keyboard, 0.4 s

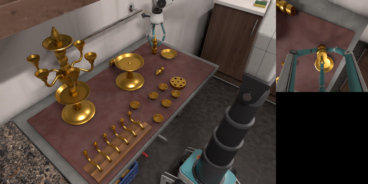R 110 704 1147, 0 100 0, 78 0 63, 33, tips 0 -23 199, 20 11 199, -20 11 199. Base. Camera 791, 0 70 71, 100 -1 0

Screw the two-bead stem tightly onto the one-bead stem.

> a1 r20 s3 q2 x16 thumb 0 11 -4 index -14 -8 -9 middle 14 -8 -9
